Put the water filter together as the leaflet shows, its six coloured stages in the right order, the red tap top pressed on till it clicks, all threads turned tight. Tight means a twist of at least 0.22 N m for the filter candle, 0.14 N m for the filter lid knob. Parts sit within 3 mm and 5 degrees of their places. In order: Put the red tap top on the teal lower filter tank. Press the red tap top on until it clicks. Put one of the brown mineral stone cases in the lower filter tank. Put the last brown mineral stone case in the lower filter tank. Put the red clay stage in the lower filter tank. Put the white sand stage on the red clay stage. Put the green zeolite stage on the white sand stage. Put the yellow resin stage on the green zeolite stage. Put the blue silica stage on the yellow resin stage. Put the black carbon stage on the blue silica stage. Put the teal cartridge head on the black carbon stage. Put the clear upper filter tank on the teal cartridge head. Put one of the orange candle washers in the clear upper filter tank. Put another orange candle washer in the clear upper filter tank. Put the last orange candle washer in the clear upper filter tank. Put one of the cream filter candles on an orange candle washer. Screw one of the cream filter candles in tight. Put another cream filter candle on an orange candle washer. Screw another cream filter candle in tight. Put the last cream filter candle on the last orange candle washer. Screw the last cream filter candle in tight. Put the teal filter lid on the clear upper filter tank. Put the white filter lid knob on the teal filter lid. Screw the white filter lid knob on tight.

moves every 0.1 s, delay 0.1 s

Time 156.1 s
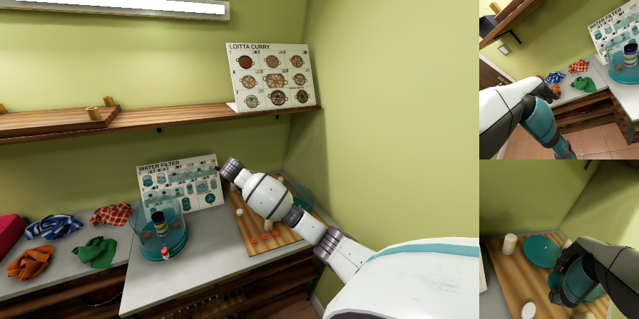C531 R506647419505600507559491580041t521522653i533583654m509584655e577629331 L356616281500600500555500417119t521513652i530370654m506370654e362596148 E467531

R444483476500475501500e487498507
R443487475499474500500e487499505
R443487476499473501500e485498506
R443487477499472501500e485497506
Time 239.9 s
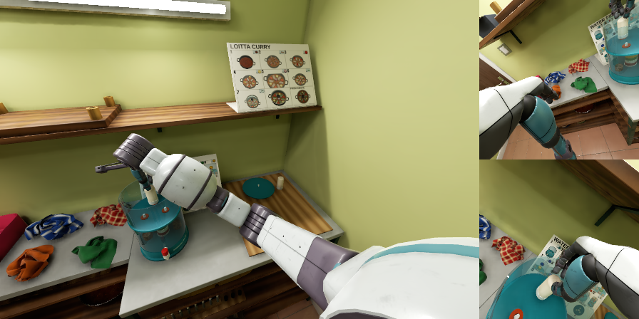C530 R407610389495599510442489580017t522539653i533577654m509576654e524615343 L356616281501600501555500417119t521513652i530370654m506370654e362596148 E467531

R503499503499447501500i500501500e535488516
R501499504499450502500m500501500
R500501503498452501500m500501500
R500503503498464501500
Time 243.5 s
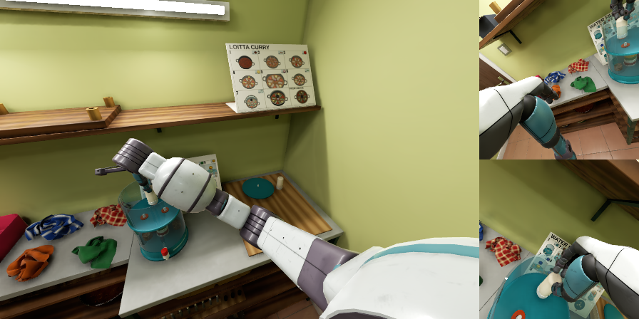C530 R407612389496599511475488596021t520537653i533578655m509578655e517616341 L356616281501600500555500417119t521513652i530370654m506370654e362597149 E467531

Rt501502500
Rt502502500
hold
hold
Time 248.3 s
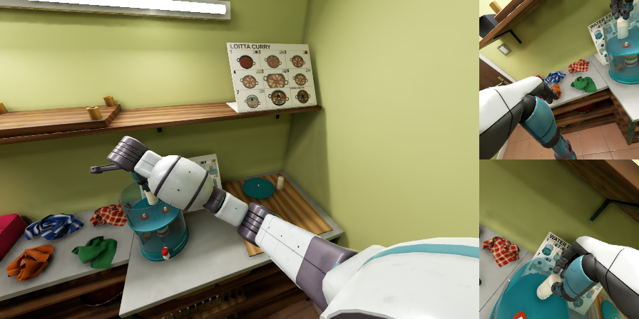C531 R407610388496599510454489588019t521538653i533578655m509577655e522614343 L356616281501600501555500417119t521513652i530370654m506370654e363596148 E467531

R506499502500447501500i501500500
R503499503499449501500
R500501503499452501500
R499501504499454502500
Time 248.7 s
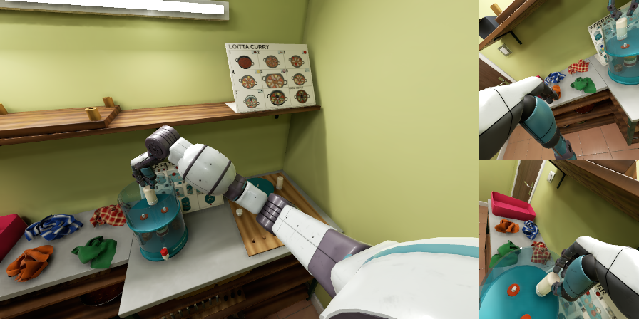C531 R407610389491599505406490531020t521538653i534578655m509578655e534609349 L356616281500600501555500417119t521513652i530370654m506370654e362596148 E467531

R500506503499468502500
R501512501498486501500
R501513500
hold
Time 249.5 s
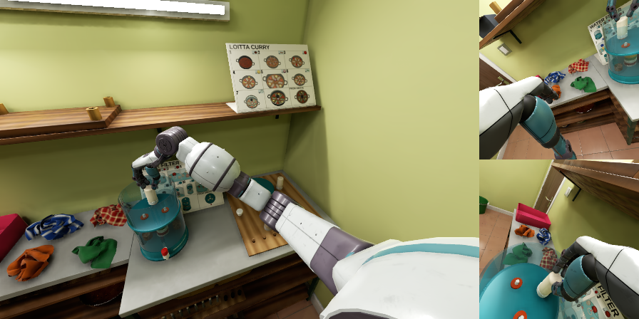C530 R408612389489599505409488540021t521538653i534578655m509580655e536612348 L355616281501600500555500417119t521513652i530370654m506370654e362597148 E467531

R499509497499550498500
R497509499500554498500
R495508500500555498500m501497500
R496507500500539498500
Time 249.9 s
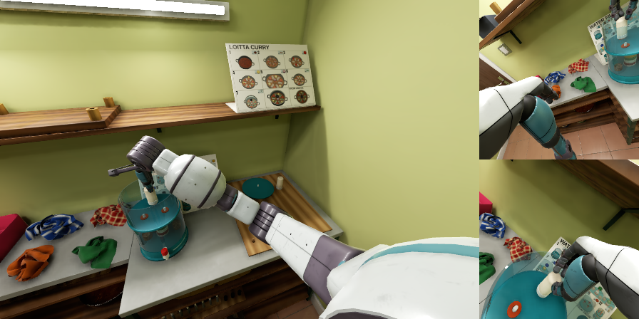C530 R407613389494599510463488592021t521537654i533578655m509578654e520616342 L356616281500600500555500417119t521513652i530370654m506370654e362597149 E467531

R497506500500517498500
R499506500i500499499
hold
Rt503503499
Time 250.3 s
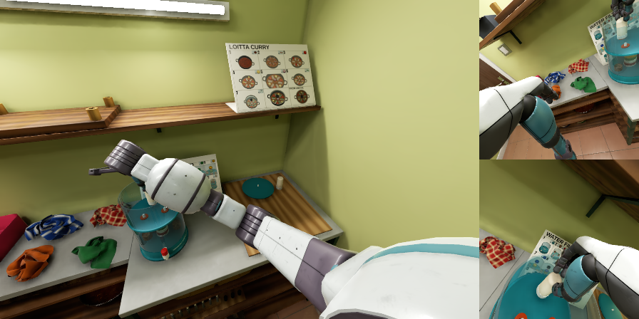C530 R407613388497599511477488597021t520537653i534578654m510578655e515616340 L355616281500600501555500417119t521513652i530370654m506370654e362596148 E467531

Rm499498500
R499499501t503503500i500498500
R499491501500499500500t504503500
R500491501500481500500m500498499
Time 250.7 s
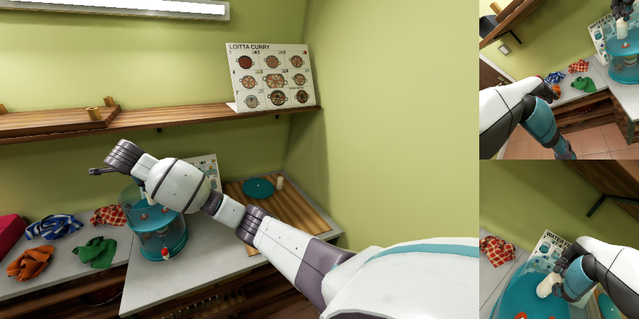C531 R407611388498599511476489596019t522538653i534577654m509577655e515615340 L356616281500600501555500417119t521513652i530370654m506370654e362596148 E467531

R502495501500458500500m500500499
R505500502499448500500t499499500i500501500m500501500
R505500503499448501500t498499500e540490517
R503500504499450502500e530485516
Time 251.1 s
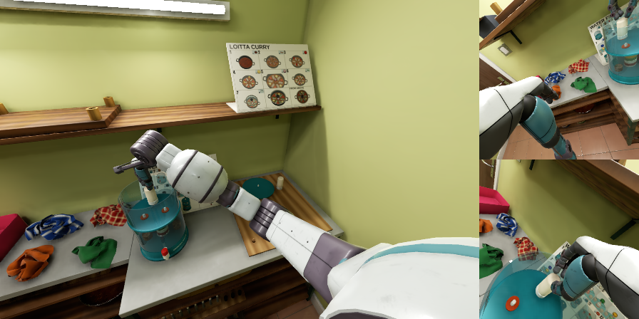C531 R407610389493599508420490559018t523539653i534577654m509577655e530612347 L356615281500600501555501417119t521513652i530370654m506370654e362596148 E467531

R501501504498452502500t499499500e515484512
R499500503498456502500
R499508502499473501500
R500516501499490501500
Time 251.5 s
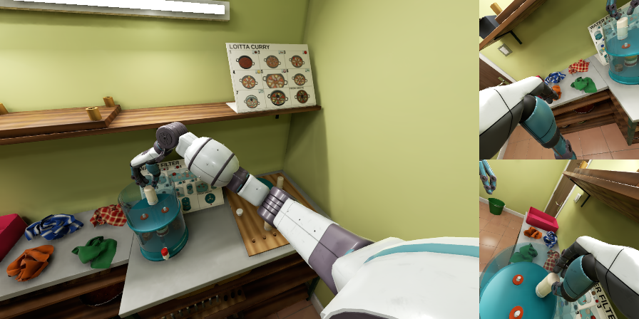C531 R408611390490599502401490504019t522538653i534578654m509578655e534606351 L356616281500600501555500417119t521513652i530370654m506370654e362596148 E467531

R501512499
R502509499499503500500
R501509498499519499500i500500501
R502509497499536498500
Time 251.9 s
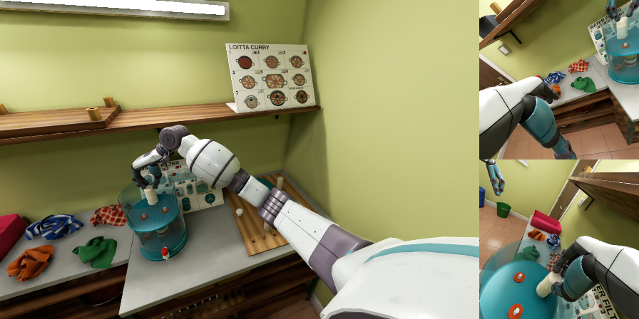C530 R407612390488599503402487514020t522538653i534577654m509579654e535609350 L355616281501600501555500417119t521513652i530370654m506370654e362597148 E467531

R502508496499545498500
R500509496499548498500
R498509497499551498500
R496509499499554498500m501497500
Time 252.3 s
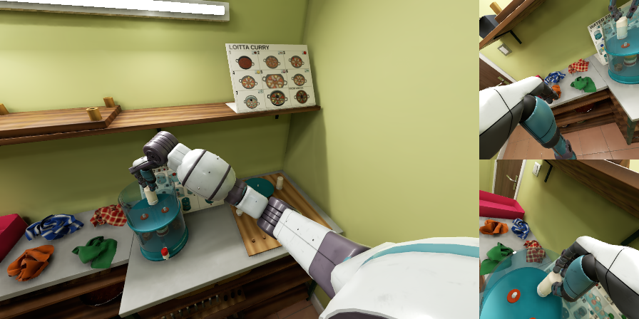C530 R407612389491599508434488574020t522538653i534578655m509579655e529615345 L355616281500600500555500417119t521513652i530370654m506370654e362597149 E467531

R495507500500552498500
R496499501500532498500i500501500
R498493501500506498500
R501492502500476499500i500501500m500499500
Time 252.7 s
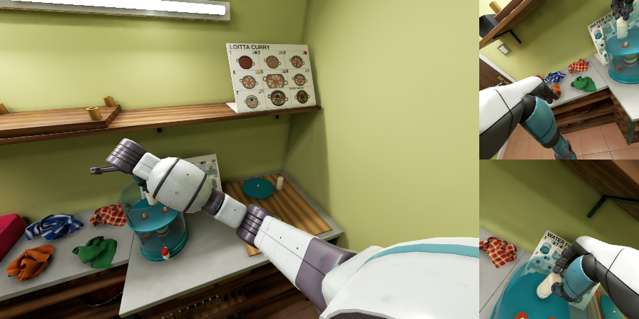C530 R407611388497599510474489596020t521537653i534578655m510577655e517615341 L356616281501600500555500417119t521513652i530370654m506370654e363596148 E467531

R504495502500454500500
R506499502500447500500m499501500
R504500502500448501500
R501500503499451501500
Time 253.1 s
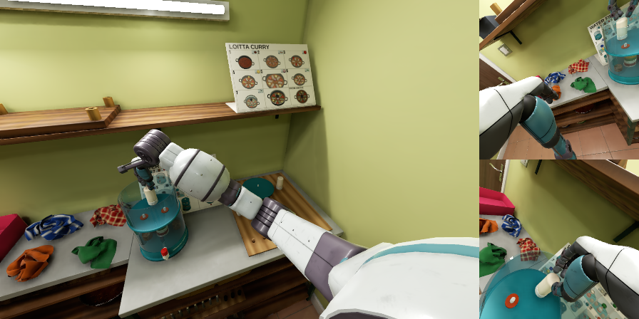C531 R407610389492599508416489554020t521537653i534578655m509578655e531612347 L355616281500600501555501417119t521513652i530370654m506370654e361596148 E467531

R500502504498453501500
R500503504498461502500
R500510502498479502500
R501514500499493501500
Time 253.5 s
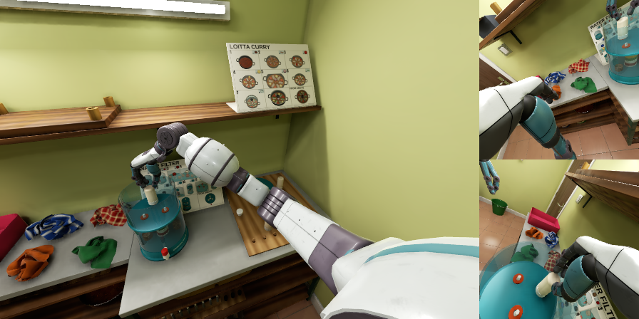C531 R408612390489599502401489504020t521537653i534578655m509578655e534607350 L356616281500600501555500417119t521513652i530370654m506370654e362596148 E467531

R501509499
R501508499499507499500
R501509498499525499500i500499500m501499500
R502509497499539499500
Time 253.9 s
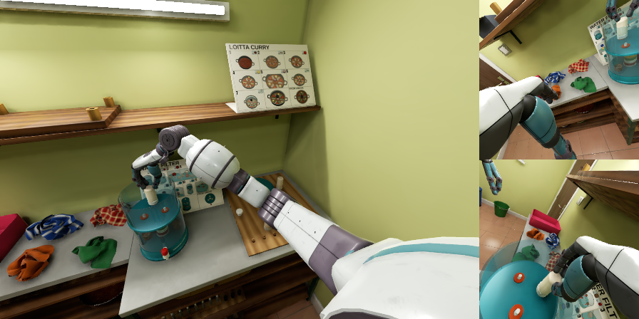C530 R407613390488599503402488518020t521537653i534578655m509579654e535610350 L355616281501600501555500417119t521513652i530370654m506370654e362597148 E467531

R502508496499546498500
R500508496499549498500
R497509497499552498500m500496500
R495509499499555498500i499499500
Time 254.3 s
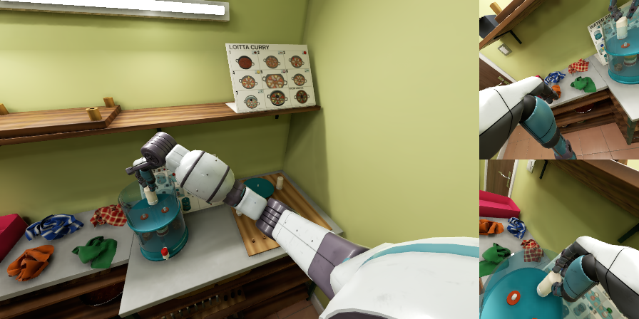C530 R407613389492599508439488578021t521538653i534578655m509579654e528616344 L355616281500600500555500417119t521513652i530370654m506370654e362597149 E467531

R495504500500547498500i499499500m500497500
R497496500500525498500
R499492501500497499500
R502493502501468499500t501501500m500499500
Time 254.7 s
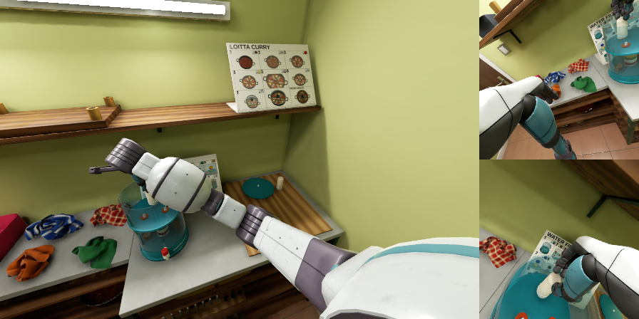C531 R407611388496599510471489595019t521537653i533577655m509577654e518615340 L356616281501600501555500417119t521513652i530370654m506370654e363596148 E467531

R505497502500450499500i501500500m500501500
R506499502500447501500
R503499503499449502500i500501500
R501501503499452501500m500501500
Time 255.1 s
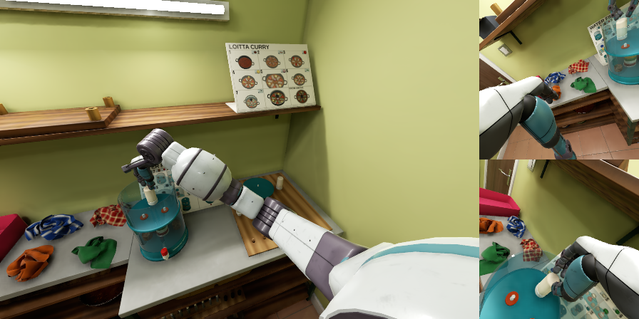C531 R407610389492599507413490549019t522538653i534577655m509577654e532612347 L355616281500600501555500417119t521513652i530370654m506370654e361596148 E467531

R500500504499453501500
R500505503498466501500
R500512502498485501500
R500514500499496501500
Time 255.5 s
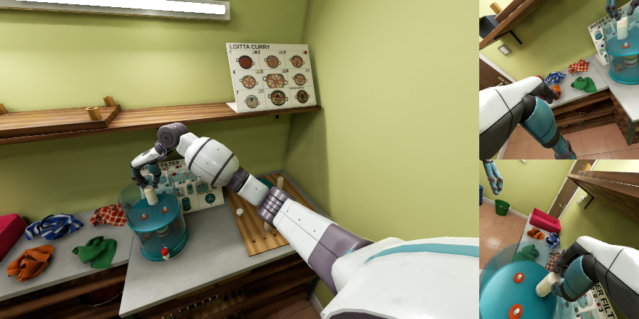C531 R407612390489599502401489503020t522538653i533578655m509578654e534607350 L356616281500600501555500417119t521513652i530370654m506370654e362596148 E467531

R501509499
R501509499499512499500
R502509497499530498500i501500500
R503509497499542498500m500499501
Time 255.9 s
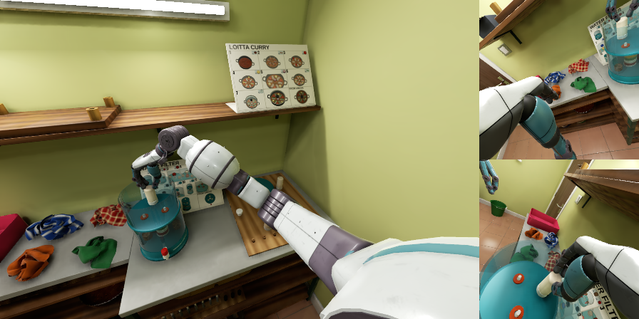C530 R407613390489599504403488523020t522538653i534578654m509580654e535610349 L355616281501600501555500417119t521513652i530370654m506370654e362597148 E467531

R501509496499547499500
R499509496499550499500
R497509498499553498500m500496500
R495509500499556498500i499499500m500496500
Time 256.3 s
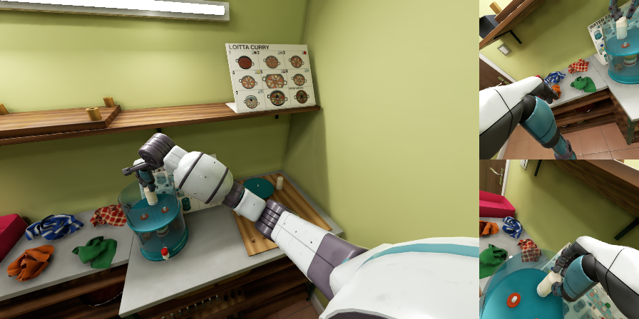C530 R407613389492599509444488582020t522538653i534578654m509579655e526616343 L355616281500600500555500417119t521513652i530370654m506370654e362597149 E467531

R495508500500541498500m500497500
R497506500500518498500
Rm500497499
Ri500500501
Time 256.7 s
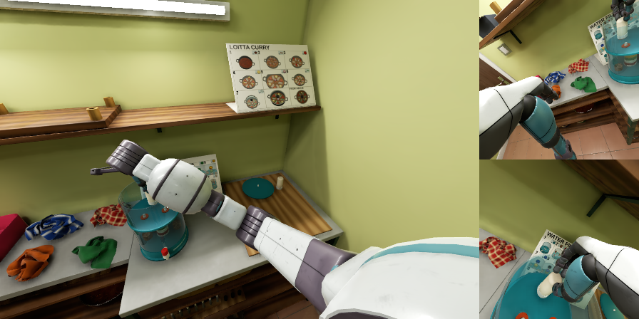C530 R407613389496599510477489597021t519537653i534578654m509579655e516617340 L356616281500600501555500417119t521513652i530370654m506370654e362597148 E467531

hold
Rt503502501
R499503500t503502500
R499496501m500497498
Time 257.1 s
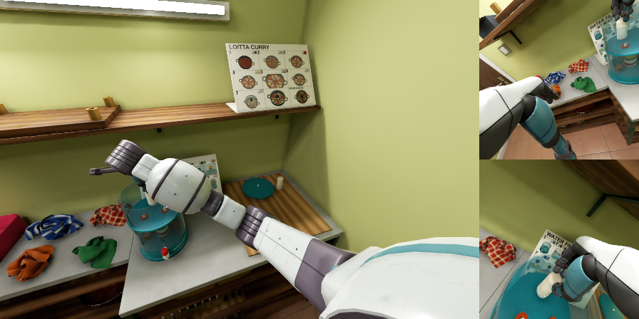C530 R407613389497599511476489597021t520537654i534578655m509579656e516616340 L356616281500600501555500417119t521513652i530370654m506370654e362597148 E467531

R500491501500493499500t503502500
R501492501500472500500t503502500
R503497502500453500500t500501500m500501501
R505501503500447501500t499499500i500500499m500502501e545493517
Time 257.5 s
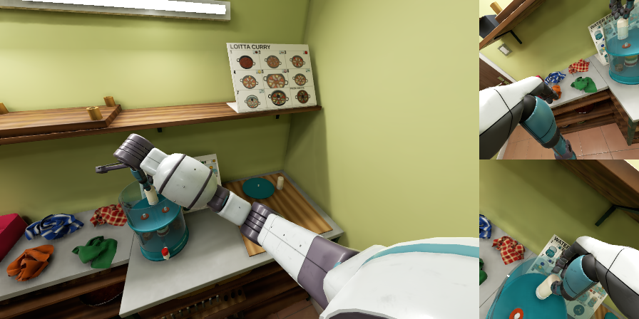C530 R407610389495599509442490581017t523539654i534578655m509576654e525615344 L356616281501600501555500417119t521513652i530370654m506370654e363596148 E467531

R504500503500449502500t498499500
R502500503499451502500
R500500503498453501500m500501500
R500503503499463501500
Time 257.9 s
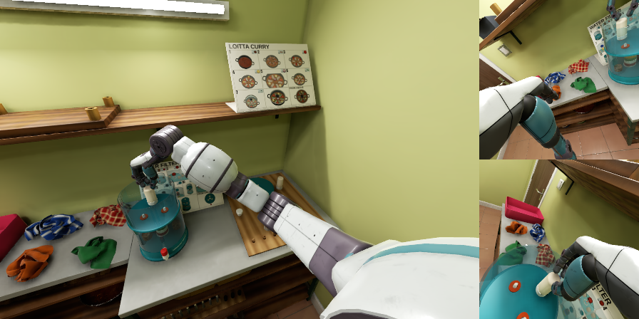C531 R408610389491599504402490520019t522538653i534578654m509578655e534608350 L356616281500600501555500417119t521513652i530370654m506370654e362596148 E467531

R500511502499481501500
R501515501
hold
R501509499499508500500
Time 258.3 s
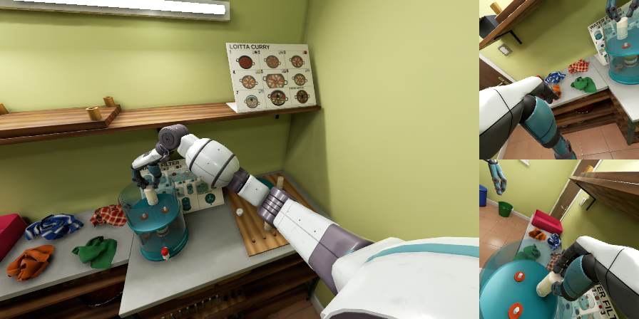C530 R407612390488599502401488503020t522538653i534578654m509579654e534607351 L355616281500600501555500417119t521513652i530370654m506370654e362597148 E467531

R501509498499526499500
R502509497499540498500i500500501m500499501
R502509496499546498500e493521486
R500509496499549499500m500498501
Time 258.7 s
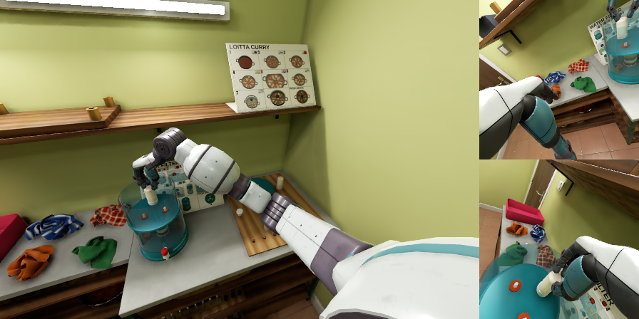C530 R408612389490599506415488551021t522538653i534579655m509580655e534613347 L356616281501600501555500417119t521513652i530370654m506370654e362597148 E467531

R497509498499553498500m500497500
R495509500499556498500
R495504501500545498500m500498500
R497496500500523498500
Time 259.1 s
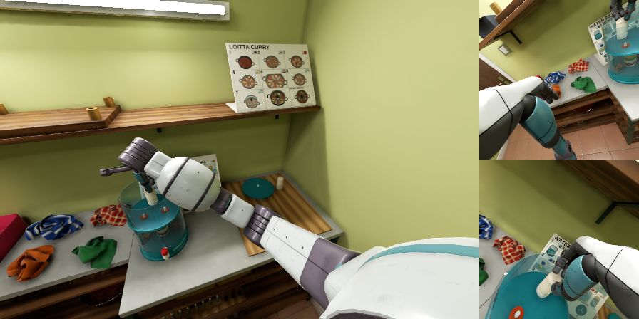C530 R407612389495599511471488595019t521537654i534577655m509578654e518617340 L356616281500600500555500417119t521513652i530370654m506370654e362596148 E467531

R500492501500494498500
R502493502500465499500e533494514
R505497502500449500500m500501500e547493517
R506499503500447501500
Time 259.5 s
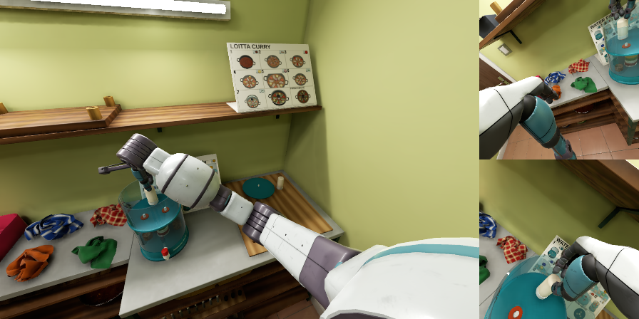C531 R407610388495599509437490577019t521538654i534578655m509577655e526614344 L356616281500600501555500417119t521513652i530370654m506370654e362596148 E467531

R503500503499450501500
R500501503499452501500
R499500503498454502500
R500505503498468502500
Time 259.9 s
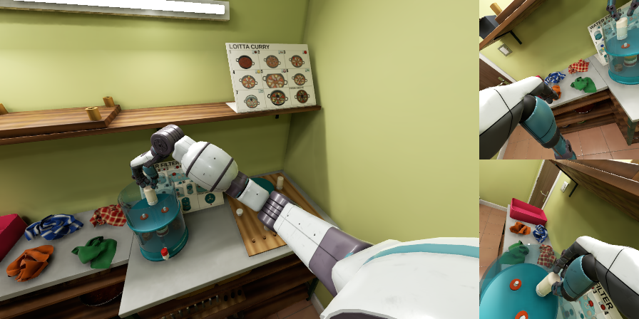C531 R408610389490599503402490515020t521538654i534578655m509578655e534608350 L356616281500600501555500417119t521513652i530370654m506370654e362596148 E467531

R501513502499486501500
R501514500
hold
R501509499499514499500i500500499
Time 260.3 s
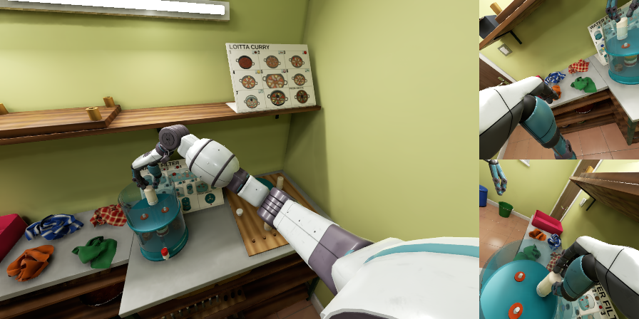C530 R407612390488599502401488503020t521538654i534578655m509579654e534608351 L355616281500600501555500417119t521513652i530370654m506370654e362597149 E467531

R502509498499532499500
R503509497499542499500
R501509496499547498500
R499509496499550498500m501497500e473518483
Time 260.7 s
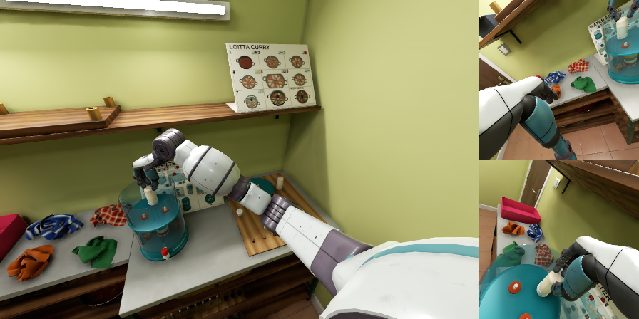C530 R408613389490599507418488555021t521538654i534579654m509580654e534614347 L355616281500600501555500417119t521513652i530370654m506370654e362597148 E467531

R496509498499554498500e459514481
R495508500499555498500
R496501500500539498500i499499501m500498501
R497493500500515499500
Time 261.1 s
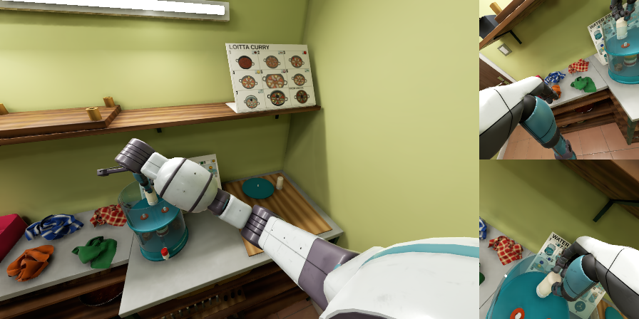C530 R407613389496599511474489596020t520537654i534578654m510578654e517617340 L356616281501600500555500417119t521513652i530370654m506370654e362597148 E467531

R500491501500484499500
R503494502500458499500m499500500
R506499503500448500500m500501500e547493517
R505499503499448501500
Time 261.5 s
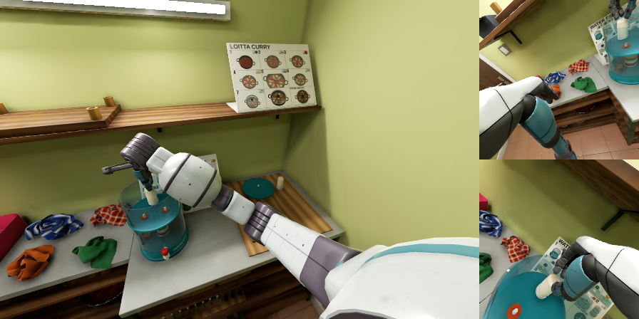C530 R407611389494599509432490573019t521538654i533577655m509577655e527615344 L356616281500600501555500417119t521513652i530370654m506370654e362596148 E467531

R502499503499450502500i501501500m500501500
R500501503499452502500
R500502503499457501500
R500507503499474501500
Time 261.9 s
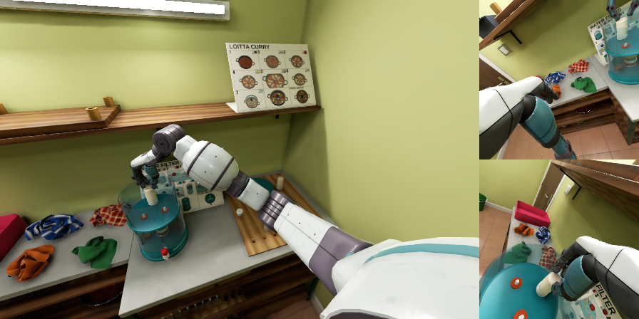C531 R408611389490599503401490511020t521538654i534578655m509578655e534607350 L356616281500600501555500417119t521513652i530370654m506370654e362596148 E467531

R500514501498491501500
R501512500
R501509499499503500500
R501509498499518499500
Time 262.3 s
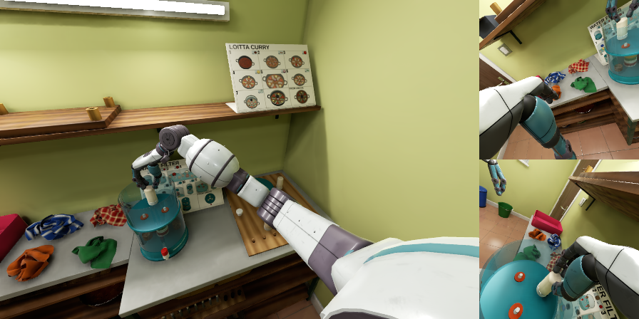C530 R407613390488599502401488505020t521538654i534578655m509578654e534608350 L355616281500600501555500417119t521513652i530370654m506370654e362597149 E467531

R502509497499535498500i499500500
R502509496499544498500i499500500m501499501e498521487
R500509496499548498500
R498509497499551498500
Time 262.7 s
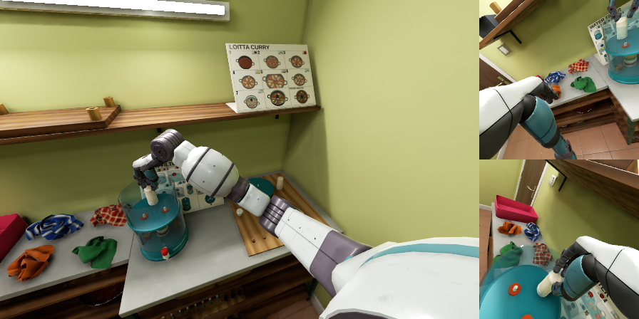C530 R408612389490599507421488560021t521538654i534579655m509580654e532615346 L356616281501600500555500417119t521513652i530370654m506370654e362597148 E467531

R496509499499555498500m500497501
R495509500500552498500
R496508500500532498500
R498507500500512498500m500498500
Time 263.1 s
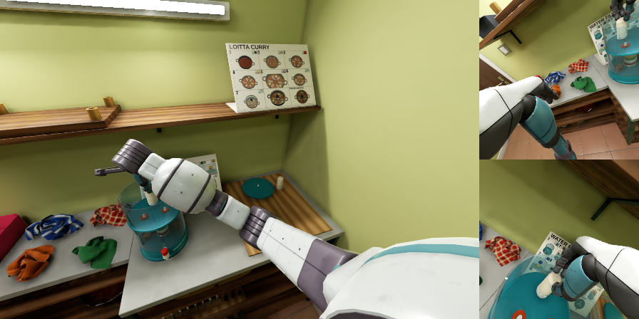C530 R407613389496599511475488596021t519537653i533578655m509579656e516617339 L356616281501600500555500417119t521513652i530370654m506370654e362596149 E467531

Rt503501500
Rt504501500
Rm500497498
R499505501i500499500
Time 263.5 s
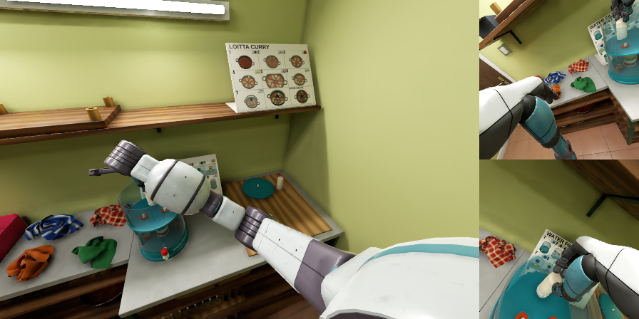C530 R407613388497599511477489597021t520537653i533578655m509579656e515617339 L356616281500600501555500417119t521513652i530370654m506370654e362596148 E467531

R500499501t503502500
R500492501500498500500t504502500m500497498
R501491501500478500500i500499500
R502495501500456500500t501501500m500501500e542495516
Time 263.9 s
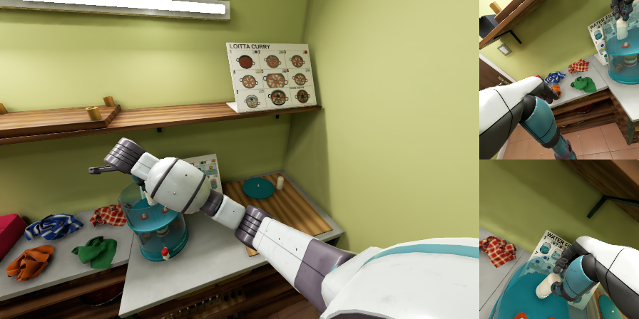C531 R407610388497599511464489592018t523538653i533577655m509576654e519616340 L356616281501600501555500417119t521513652i530370654m506370654e363596148 E467531

R505500502500447500500t498500500m500502501
R505499504499447501500i500501500
R503500504498449502500
R500501504498452502500t499499500
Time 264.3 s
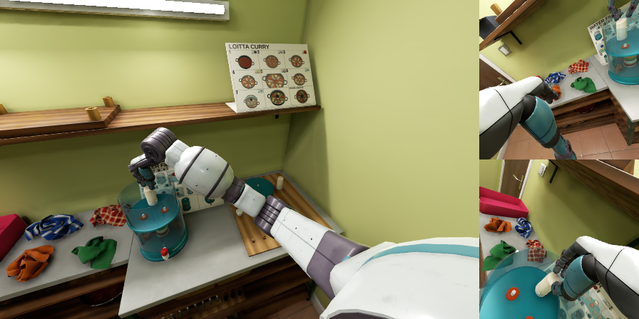C531 R407610389492599506409490540019t522539653i533578655m509578654e533611348 L355615281500600501555500417119t521513652i530370654m506370654e361596148 E467531

R499503503499459502500
R500509502499477501500
R501514500
R501510499499499500500
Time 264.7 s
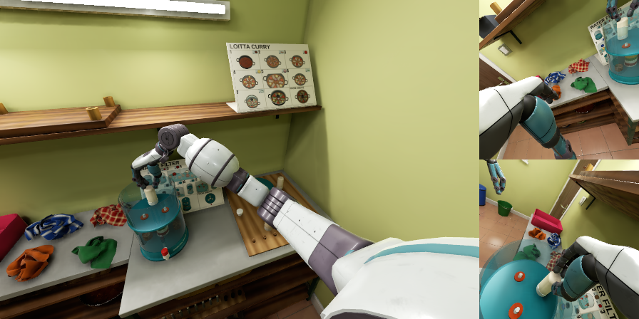C531 R408612390489599502401489503020t521538653i533578655m509578654e534607350 L356616281500600501555500417119t521513652i530370654m506370654e362596148 E467531

R501509499499505500500
R501509498499522499500
R502509497499538499500
R502509496499545499500e496521486
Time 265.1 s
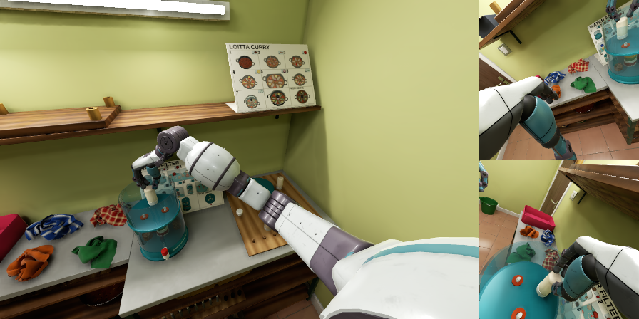C530 R408613389489599505406488532020t521538653i534578654m509579654e536612348 L356616281501600501555500417119t521513652i530370654m506370654e362597148 E467531

R500509496499548498500
R498509497499552498500i500499500m500498501
R495509499499556498500i500498500
R495508500499549498500m500498501
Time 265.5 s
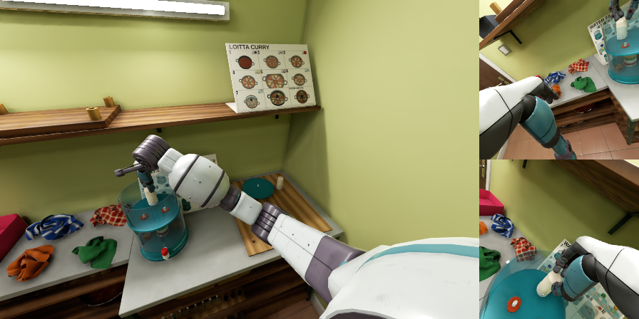C530 R407613389493599510455488588019t521538653i534577654m509578654e522618341 L356616281500600500555500417119t521513652i530370654m506370654e362597148 E467531

R497508500500527498500
hold
Rt501501500i500502501
Ri500503501
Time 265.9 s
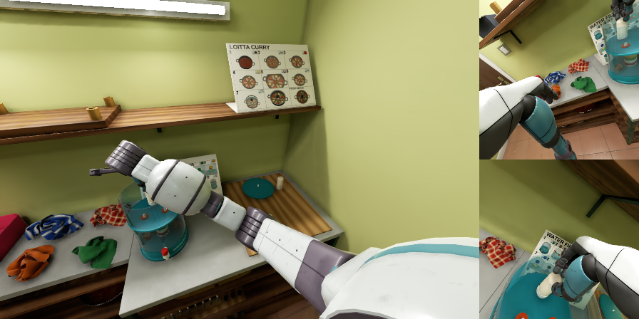C530 R407613388496599512476488596019t521537653i534576654m509578655e515617339 L356616281500600501555500417119t521513652i530370654m506370654e362596148 E467531

R499507501499501499500
R499506501
R499499501t501502499m501500500
R500493501499496500500i500501500
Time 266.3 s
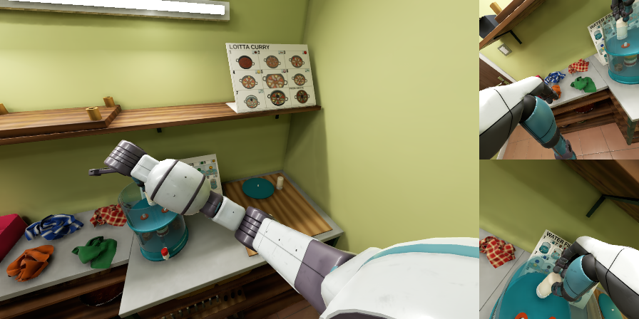C530 R407612388497599511477489597020t521537653i534579655m509578655e515617339 L356616281501600501555500417119t521513652i530370654m506370654e362596148 E467531

R501492502499476500500
R503496502500455500500i500499500e543495516
R505500502500447500500t500499501m499501500
R505500503499446501500t499499501
